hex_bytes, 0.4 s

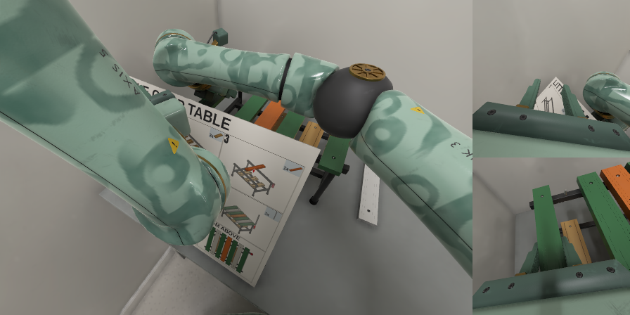R -30 302 483, 36 69 62, 86 0 -50, 39. L -178 164 253, -62 -1 79, 79 -1 62, 43. Base. Camera 458, 0 78 63, 100 0 0

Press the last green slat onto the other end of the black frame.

8817FF774800800800FFB8008008008008008009C6800800800
